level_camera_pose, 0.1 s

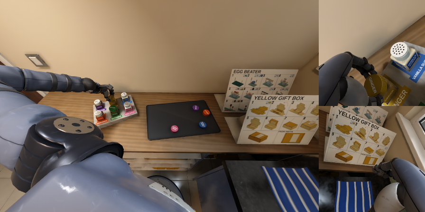R 499 266 -13, 0 100 0, 55 0 83, 96, tips 15 -12 123, 21 106 124, 4 106 125, -13 107 122, -28 104 102. L -343 538 522, 0 100 0, -3 0 -100, 38, tips 15 -20 124, 24 -73 125, 6 -73 125, -10 -41 57, -22 -41 52. Base. Head 34 50. Camera 636, 0 77 64, 100 0 0
R625567247500600500555500583096t500500500i500500500m500500500r500500500l500500500 L414635381500600500497500400038t500500500i500500500m500500500r500500500l500500500 B500500500 E500500

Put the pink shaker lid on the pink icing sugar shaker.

L414635381500600500478500402023t503472492i498516496m500513496r499499499
